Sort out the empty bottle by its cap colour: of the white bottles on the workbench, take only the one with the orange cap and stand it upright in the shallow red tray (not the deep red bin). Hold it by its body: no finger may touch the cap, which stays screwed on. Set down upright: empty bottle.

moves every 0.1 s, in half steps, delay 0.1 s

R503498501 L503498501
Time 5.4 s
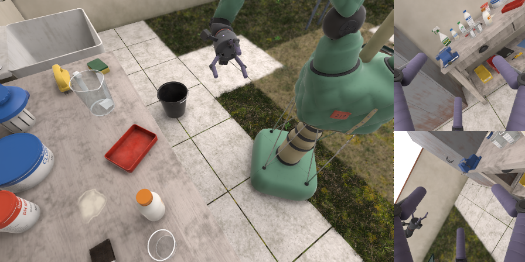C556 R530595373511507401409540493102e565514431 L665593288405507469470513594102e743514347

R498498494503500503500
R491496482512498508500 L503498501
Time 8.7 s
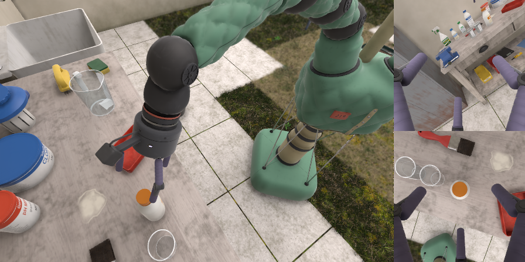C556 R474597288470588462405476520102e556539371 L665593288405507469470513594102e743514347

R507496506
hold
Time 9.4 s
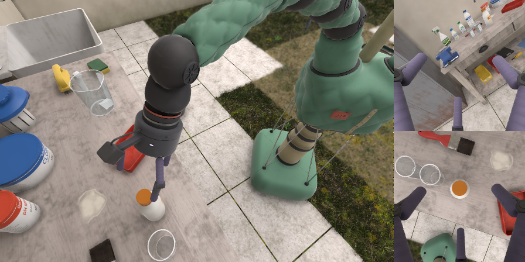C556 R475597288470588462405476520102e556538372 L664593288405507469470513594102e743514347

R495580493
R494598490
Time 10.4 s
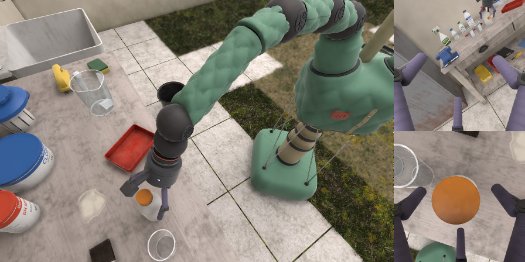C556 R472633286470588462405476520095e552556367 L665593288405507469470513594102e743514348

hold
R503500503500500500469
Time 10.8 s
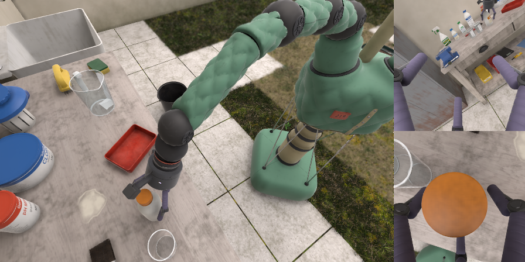C556 R472634286470588462405476520080e552557367 L665593288405507469470513594102e743514348

hold
hold
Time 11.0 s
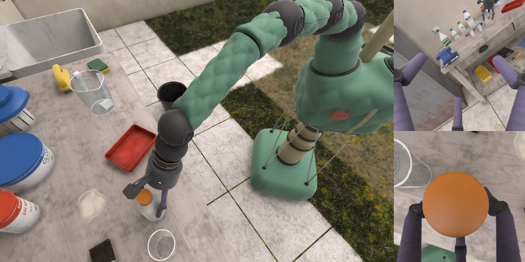C556 R472634286470588462405476520069e552557367 L665593288405507469470513594102e743514348

hold
R503496501501500502492
R503494501
R503476501
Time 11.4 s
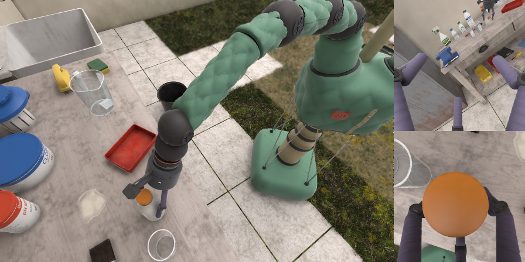C556 R472634286470588462405476520069e552557367 L665593288405507469470513594102e743514348

R501454504500500500500
R496428517500504500500
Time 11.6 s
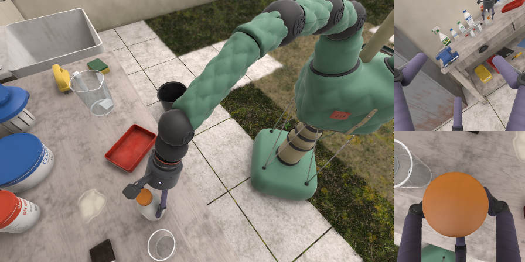C556 R472632286470587462405476520069e552555367 L665593288405507469470513594102e743514348

R488414535500506500500
R472426566500512500500
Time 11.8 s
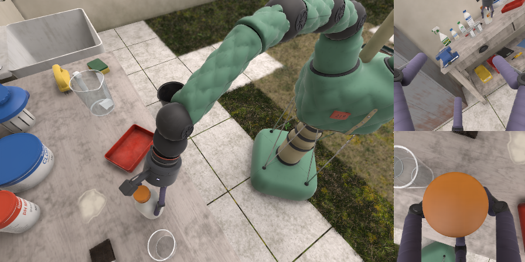C556 R471626287469587463405476521069e552552369 L665593288405507469470513594102e743514348

R457450596500516500500
R448476616500520500500
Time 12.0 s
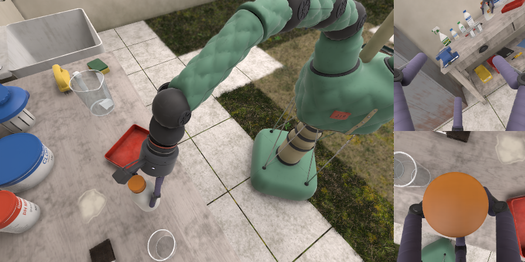C556 R468621293468587464406476525069e552547373 L665593288405507469470513594102e743514348

R443490625500520500500 L501500502
R445494624500520500500
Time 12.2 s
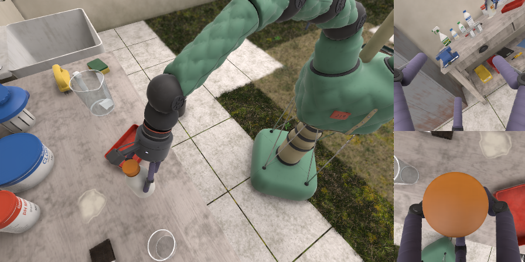C556 R464621303466587466408476530069e550544378 L665593288405507469470513594102e743514348

R446494617500518500500
R455496601500514500500
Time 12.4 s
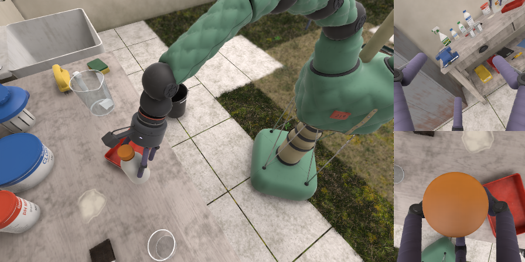C556 R459620312464587467409476535069e549542382 L665593288405507469470513594102e743514347

R464496580500512500500
R478496554
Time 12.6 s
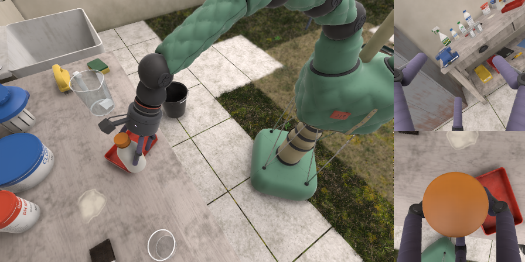C556 R456620319463588468410476538069e548541386 L665593288405507469470513594102e743514347

hold
hold
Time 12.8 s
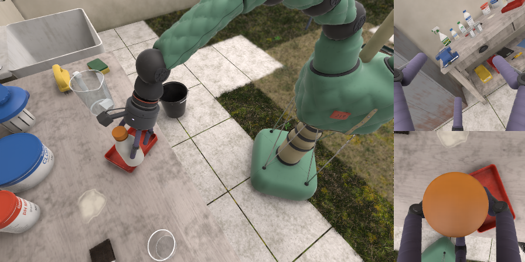C556 R454620322463588469411476539069e547541387 L665593288405507469470513594102e743514347

hold
hold
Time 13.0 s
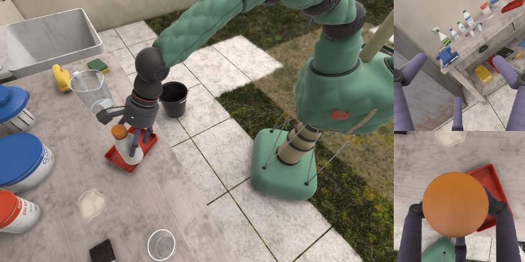C556 R454620323463588469411476539069e547541387 L665593288405507469470513594102e743514347

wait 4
R504496499
hold
hold
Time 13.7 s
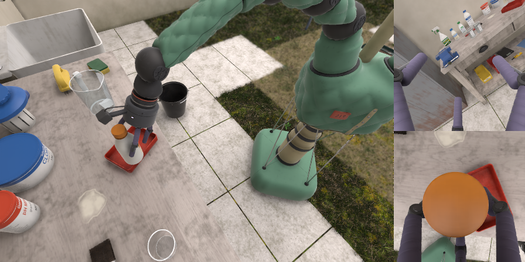C556 R454620323463588469411476539069e547541387 L665593288405507469470513594102e743514347

hold
hold
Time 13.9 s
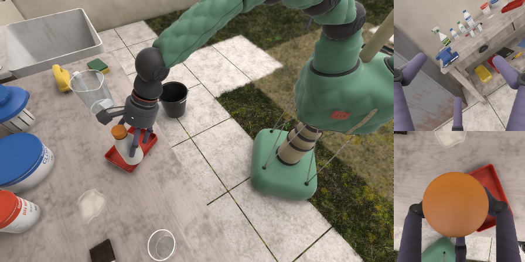C556 R454620322463588469411476539069e547541387 L665593288405507469470513594102e743514347

R490496525500502500500
R477498552500506500500
R464514578500510500500
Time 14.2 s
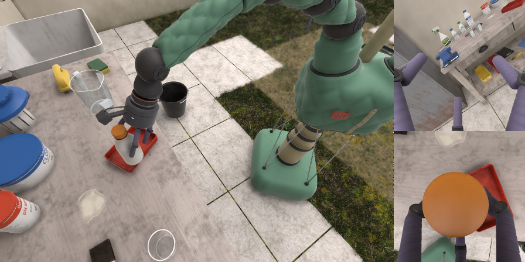C556 R454620324463588470411476540069e547541388 L665593288405507469470513594102e743514347

R459532589498514501500
R471554569
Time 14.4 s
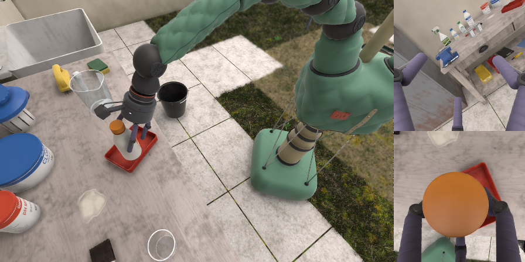C556 R450621330462588470412476542069e546541391 L665593288405507469470513594102e743514347

R482566543
R495558519501504502500
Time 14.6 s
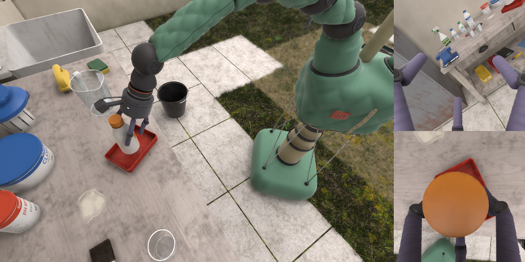C556 R448626336461587471414476545069e544544392 L665593288405507469470513594102e743514347

R500544506
R501524504
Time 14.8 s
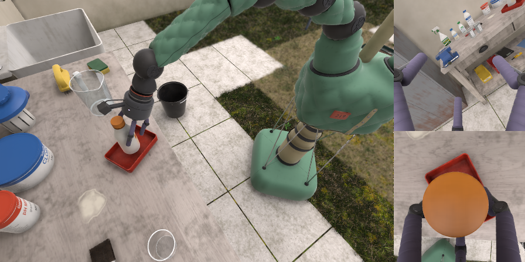C556 R447631337460587472414476546069e543546392 L665593288405507469470513594102e743514347

hold
hold
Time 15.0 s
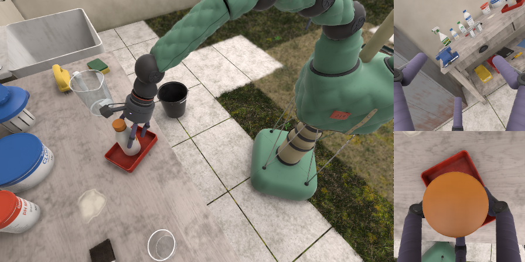C556 R447633337460587472415476546069e543547392 L665593288405507469470513594102e743514347

hold
hold
